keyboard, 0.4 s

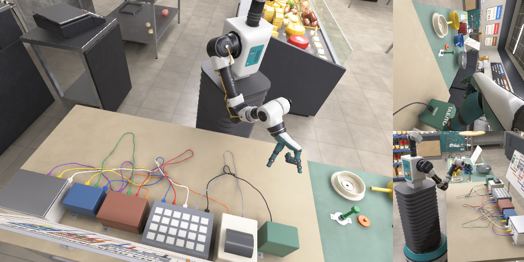R 389 689 433, -14 71 -69, 98 0 -20, 72, tips 15 -12 123, 15 106 124, 6 43 74, -10 40 66, -21 39 60. Base. Camera 910, 5 75 66, 100 -7 0

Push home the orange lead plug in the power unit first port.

> d2 w1 B -19 -23 0.1
